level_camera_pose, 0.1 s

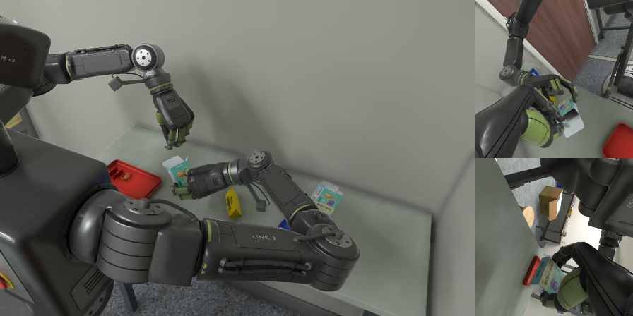R -121 684 698, -58 48 66, -75 0 -66, 51, tips 15 13 124, 24 79 125, 6 80 126, -10 43 56, -22 42 51. L -158 592 749, -3 100 4, -65 -5 76, 0, tips 16 -31 124, 24 -46 124, 6 -44 124, -11 -43 56, -22 -42 51. Base. Camera 773, 1 65 76, 100 -1 0
R470671425442548566425500434051t500500500i500500500m500500500r500500500l500500500 L460648437497600504435495576000t500500500i500500500m500500500r500500500l500500500 B500500500

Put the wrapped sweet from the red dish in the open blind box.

R470671425442548566425500434036t501519497i499491499m499492499 Lt500490497i498503499m500503499
